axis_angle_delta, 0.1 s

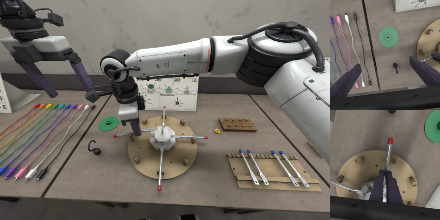R 420 82 867, -1 0 -100, 99 15 -1, 7. L 492 289 1008, 0 0 -100, -11 -99 0, 128. Base. Camera 153 -6 1228, 73 -6 -68, -8 -100 0

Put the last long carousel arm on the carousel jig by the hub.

right position: 0.8 0.1 -0.8; rotation: -0.01 -0.03 -1.00 9.0; gripper: 0.0
